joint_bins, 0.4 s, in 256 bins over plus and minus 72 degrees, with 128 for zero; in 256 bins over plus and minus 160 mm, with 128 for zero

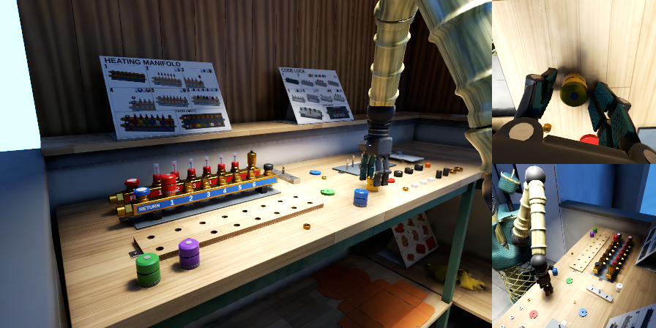R joints 157 13 -83 128 33 -41 -127, 170 -699 925, -1 0 -100, 31 -95 -1, 61. Torso joints 494. Base. Camera 555 282 1218, 6 -97 -25, -100 -6 0

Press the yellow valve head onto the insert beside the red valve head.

128 129 129 128 129 129 127 121 128 128 128 128
